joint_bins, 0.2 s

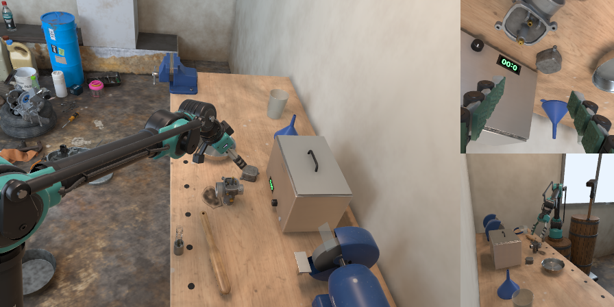R joints -50 14 106 -15 56 27, 720 484 174, 52 28 -81, -47 88 1, 75. Camera 513 -301 903, 18 73 -66, 98 -12 13

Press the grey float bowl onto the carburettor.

130 154 125 134 141 125 165
